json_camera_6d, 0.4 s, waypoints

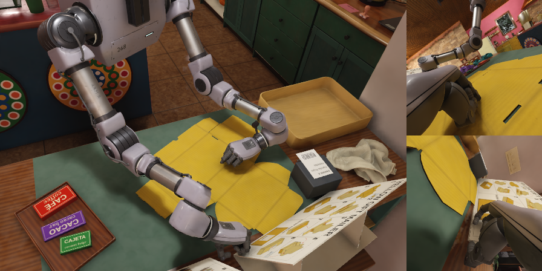R 100 341 896, 28 89 37, 90 -37 22, 24, tips 15 19 109, 23 74 112, 5 44 74, -11 40 66, -27 37 59. L 76 98 1130, -56 68 48, 70 8 71, 0, tips 21 -44 80, 20 -48 125, 5 -44 74, -11 -40 66, -27 -38 60. Base. Camera 888, 5 -69 -72
{"right": {"position": [0.100, 0.341, 0.896], "rotation": [-0.335, -0.275, 0.901, 0.901, -0.374, 0.221], "gripper": 0.024, "thumb": [0.015, 0.019, 0.109], "index": [0.023, 0.074, 0.112], "middle": [0.005, 0.044, 0.074], "ring": [-0.011, 0.040, 0.066], "little": [-0.027, 0.037, 0.059]}, "left": {"position": [0.076, 0.098, 1.130], "rotation": [-0.438, -0.732, 0.522, 0.703, 0.082, 0.706], "gripper": 0.000, "thumb": [0.021, -0.044, 0.080], "index": [0.020, -0.048, 0.125], "middle": [0.005, -0.044, 0.074], "ring": [-0.011, -0.040, 0.066], "little": [-0.027, -0.038, 0.060]}, "base": [0.000, 0.000, 0.000]}

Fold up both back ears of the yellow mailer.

{"right": {"position": [0.111, 0.282, 0.951], "rotation": [-0.458, -0.329, 0.826, 0.864, -0.384, 0.326], "gripper": 0.025, "thumb": [0.015, 0.020, 0.109], "index": [0.023, 0.073, 0.110], "middle": [0.005, 0.043, 0.075], "ring": [-0.011, 0.040, 0.066], "little": [-0.027, 0.037, 0.059]}, "left": {"position": [0.075, 0.101, 1.141], "rotation": [-0.493, -0.720, 0.488, 0.680, 0.031, 0.732], "gripper": 0.000, "thumb": [0.022, -0.045, 0.081], "index": [0.019, -0.023, 0.111], "middle": [0.005, -0.044, 0.074], "ring": [-0.011, -0.040, 0.066], "little": [-0.027, -0.038, 0.060]}, "base": [-0.001, 0.000, 0.000]}
